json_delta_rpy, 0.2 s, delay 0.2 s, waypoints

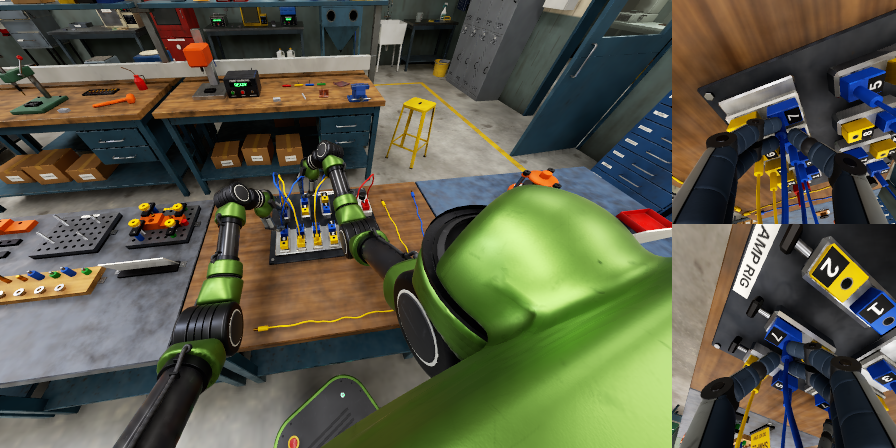R 760 -393 101, 9 28 -96, -98 -16 -14, 7, tips 0 -13 145, 12 11 147, -12 11 145. L 661 -226 102, -13 -27 -95, 59 -80 14, 7, tips 0 13 145, 12 -11 146, -12 -12 146. Base. Head -38 48. Camera 98 -51 730, 52 -41 -75, -61 -79 0

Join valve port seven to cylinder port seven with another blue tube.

{"right": {"position": {"x": -3.2, "y": -2.8, "z": 13.5}, "rotation": {"roll": -0.3, "pitch": -0.2, "yaw": 0.0}, "grip": 0.20, "thumb": {"thumb_x": 0.0, "thumb_y": -8.6, "thumb_z": 0.6}, "index": {"index_x": 0.0, "index_y": 8.7, "index_z": -0.1}, "middle": {"middle_x": 0.0, "middle_y": 9.9, "middle_z": 1.6}}, "left": {"position": {"x": -0.4, "y": 3.0, "z": 13.6}, "rotation": {"roll": 0.1, "pitch": -0.3, "yaw": 0.0}, "grip": 0.20, "thumb": {"thumb_x": 0.0, "thumb_y": 9.1, "thumb_z": 0.4}, "index": {"index_x": 0.0, "index_y": -9.0, "index_z": 0.2}, "middle": {"middle_x": 0.0, "middle_y": -8.7, "middle_z": 1.2}}, "base": {"forward": 0.4, "left": 0.5, "turn_left": 0.0}, "head": {"pan": 0.1, "tilt": 0.0}}
